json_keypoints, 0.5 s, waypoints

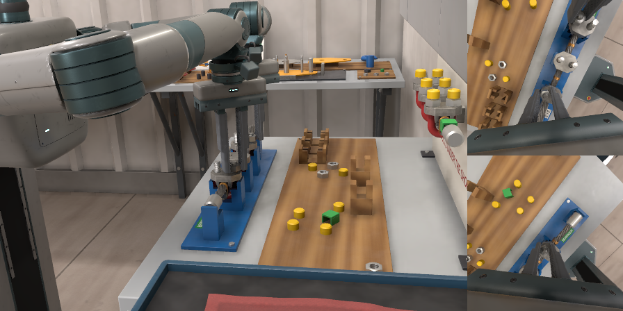R 543 -73 94, 0 0 -100, -83 -55 0, 23. L 532 117 94, 0 0 -100, -83 -56 0, 26. Camera 818 -1006 447, -27 91 -33, 96 26 -6
{"right": {"points": [543.3, -72.5, 214.5, 561.1, -60.8, 94.4, 525.2, -84.6, 94.5]}, "left": {"points": [531.9, 117.6, 214.1, 512.9, 104.3, 94.1, 551.5, 130.2, 94.1]}}

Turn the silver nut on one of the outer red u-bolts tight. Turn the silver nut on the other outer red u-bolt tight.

{"right": {"points": [544.6, -70.5, 214.6, 562.9, -48.4, 94.5, 526.3, -93.5, 94.7]}, "left": {"points": [532.6, 118.9, 214.2, 513.2, 98.0, 94.2, 552.2, 138.8, 94.1]}}
